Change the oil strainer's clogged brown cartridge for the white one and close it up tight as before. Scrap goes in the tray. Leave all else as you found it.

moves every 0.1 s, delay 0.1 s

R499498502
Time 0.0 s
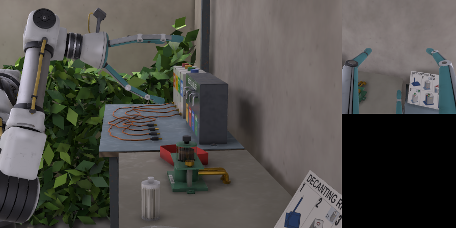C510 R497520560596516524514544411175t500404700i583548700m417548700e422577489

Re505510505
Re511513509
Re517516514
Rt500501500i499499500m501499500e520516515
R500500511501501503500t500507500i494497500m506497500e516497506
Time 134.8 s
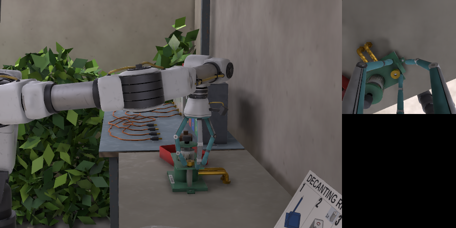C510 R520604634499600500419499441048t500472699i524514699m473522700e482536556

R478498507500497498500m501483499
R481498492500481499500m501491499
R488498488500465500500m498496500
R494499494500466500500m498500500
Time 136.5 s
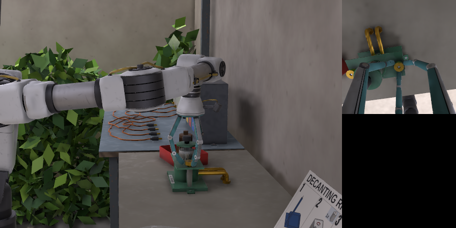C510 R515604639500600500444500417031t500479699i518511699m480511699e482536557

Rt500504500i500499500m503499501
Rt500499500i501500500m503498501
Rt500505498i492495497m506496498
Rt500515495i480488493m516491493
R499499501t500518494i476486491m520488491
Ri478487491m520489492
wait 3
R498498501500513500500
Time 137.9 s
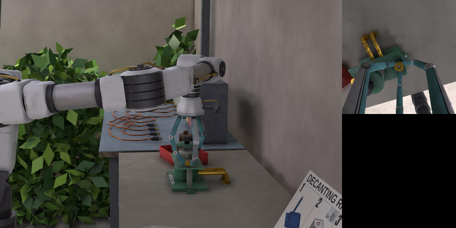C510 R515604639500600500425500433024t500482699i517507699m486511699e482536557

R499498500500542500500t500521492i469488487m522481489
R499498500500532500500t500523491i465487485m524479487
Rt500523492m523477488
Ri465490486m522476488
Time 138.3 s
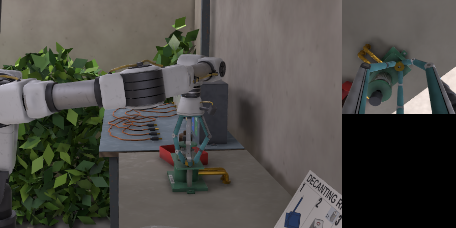C510 R515604640500600500405500468023t500483698i518505699m488513698e482535557

Ri464491486m521475488
hold
Ri463492486m521474488
Rt500517494i474491490m516480491
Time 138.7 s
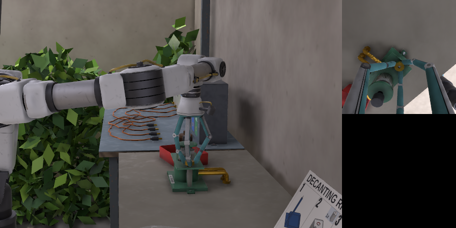C510 R515604640500600500404500472023t500483698i518506699m487513698e482534557

Rt500506499i490498498m506493498
Rt500499500i501500500m500501500
Rt500499500i501501500m499501500
Rt500499500i501501500m498501500
Rt500499500i501502500
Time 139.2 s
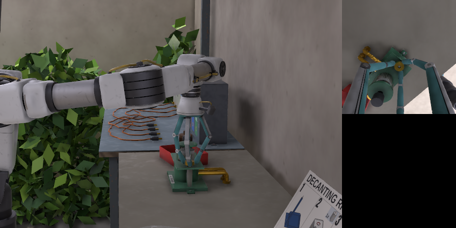C510 R515604639500600500404500472028t500480699i520506700m486514699e482534557

Rt500495500i504504500m495501500
Rt500493500i504505500m494500500
Rt500496500i502504500m495499500
Ri500503500m497498500
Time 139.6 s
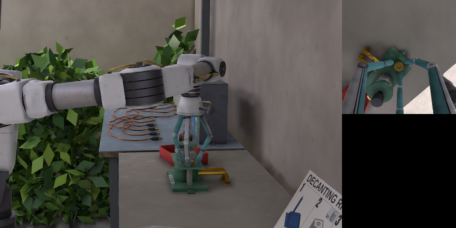C510 R515604639500600500404500473037t500475699i523510700m481515699e482534557

hold
hold
R499489501t500494501i505503500m494503501
R498478501500500499500t500488501i510506500m489506501
R497461500501500498500t500484500i514508500m486508500
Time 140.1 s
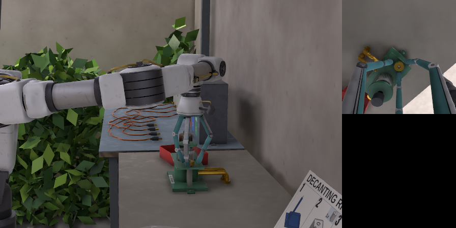C510 R515603639499600500404500473047t500470700i526515700m475515700e482534557

R494449499502500495500t500484500i514509500m485508500
R487440495504500491500i510506500
R479438491506500487500t500495500m495503500
R470442486509500483500
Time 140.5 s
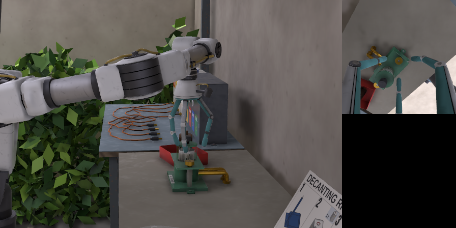C510 R514588639505600503404506473083t500452700i541524700m458524700e480528555

R464448482510500480500
R459457480511500479500
R457466479510500480500
R459475481509500482500e475489454
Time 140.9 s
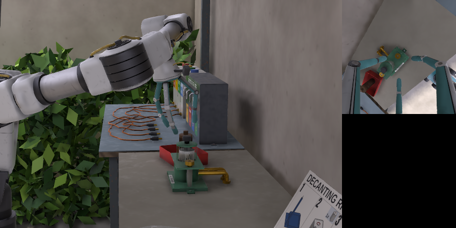C510 R505572634526596513408528475085t500451700i542524700m458524700e474520541

R465482484508500486500
R476489489505500491500
hold
hold
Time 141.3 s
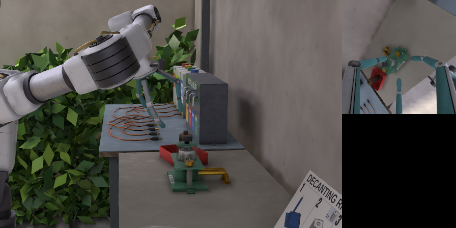C510 R496567630540589520413544477085t500451700i542524700m458524700e467517529

hold
hold
hold
hold
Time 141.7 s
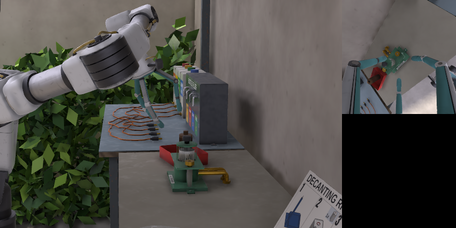C510 R495567629540589521413544478085t500451700i542524700m458524700e466517528

hold
hold
hold
hold
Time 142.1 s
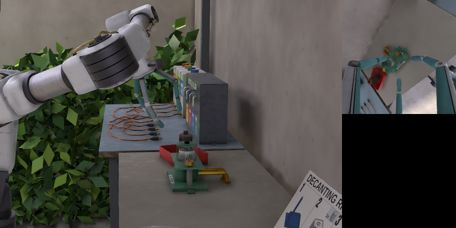C510 R495567629540589520413544478085t500451700i542524700m458524700e466517528

hold
hold
hold
hold
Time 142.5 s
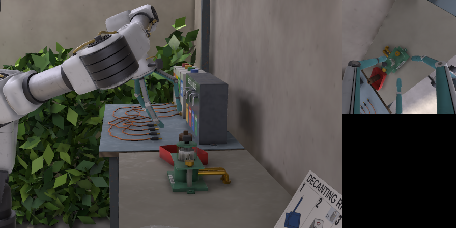C510 R495567629540589520413544478085t500451700i542524700m458524700e466517528

done
